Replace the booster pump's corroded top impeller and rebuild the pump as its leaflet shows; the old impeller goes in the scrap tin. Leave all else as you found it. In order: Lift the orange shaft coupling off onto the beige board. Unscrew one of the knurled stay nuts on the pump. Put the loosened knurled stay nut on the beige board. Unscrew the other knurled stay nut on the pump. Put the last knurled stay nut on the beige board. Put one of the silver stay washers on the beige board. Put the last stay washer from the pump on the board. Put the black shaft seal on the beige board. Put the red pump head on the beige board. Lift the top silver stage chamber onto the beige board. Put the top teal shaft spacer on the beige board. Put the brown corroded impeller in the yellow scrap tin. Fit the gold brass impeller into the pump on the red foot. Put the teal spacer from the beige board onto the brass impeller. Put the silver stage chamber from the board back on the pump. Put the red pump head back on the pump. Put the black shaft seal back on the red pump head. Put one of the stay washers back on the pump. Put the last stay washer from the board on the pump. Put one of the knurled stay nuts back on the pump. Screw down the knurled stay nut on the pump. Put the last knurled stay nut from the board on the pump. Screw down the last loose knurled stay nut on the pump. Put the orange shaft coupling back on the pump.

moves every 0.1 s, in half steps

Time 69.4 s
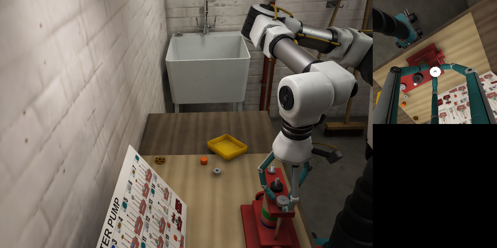C533 R549638379500600500407500463035t500476699i520512700m479512699e551556470

R502500498500616500500
R502500498500588500500
R503498496500552500500
hold
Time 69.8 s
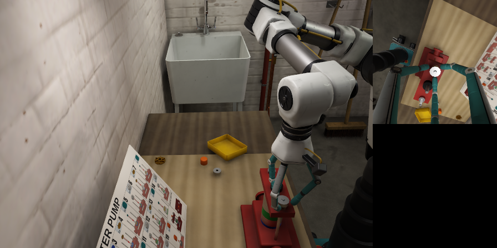C533 R549638379500600500402500521035t500476699i520512700m479512699e552552469

R502498498
Re502496500
hold
hold
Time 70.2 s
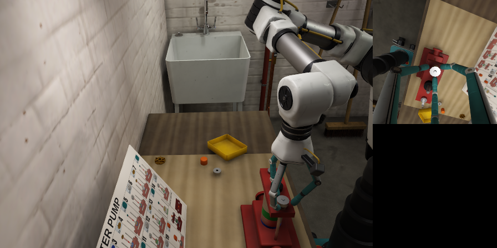C533 R549638379500600500403500524035t500476699i520512700m479512699e553551469

hold
R501498496500498500500t500502500i497499500m502499500
R501498496500494500500t500504500i496498500m504498500
R503498496500490500500i496497500
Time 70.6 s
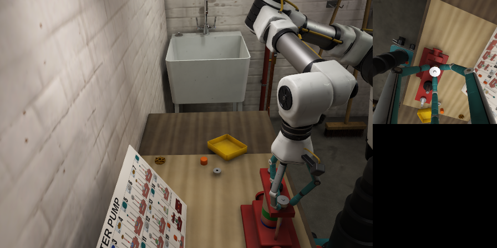C533 R549638378500600500402500521029t500479699i518510700m482511699e553551469

R502500498500484500500t500504500i496497500m504498500
R502500498500468500500t500504501i500499500m504498501
R502498498500448500500m504498500
R502498498500412500500t500502499i494496498m504498498
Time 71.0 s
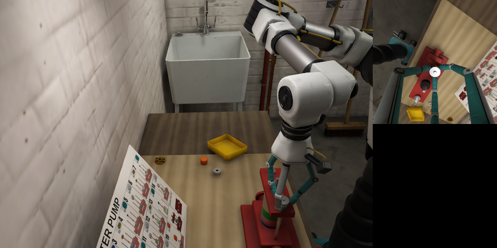C533 R549638378500600500400500499026t500481700i518510700m483509700e552553469

R500498498500382500500t500507497i488494496m510495496e487534504
R500500498500362500500t500508496i488493496m512494495
R500498498500356502500t500508497m512495496
R500498498500354502500t500509497i488494496m513494495e489534502
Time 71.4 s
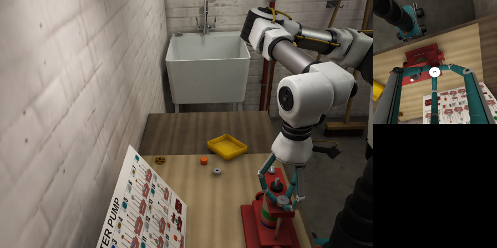C533 R549638378500600500433500426024t500481699i516508699m484508699e550560470

R500496498500354500500t500508498i490495497m511496496
R500496498500354500500i489495497m512495496
R500498498500354500500t500510497i487494495m513494495
R500498498500354500500t500511497i486493495m515493495e494530501
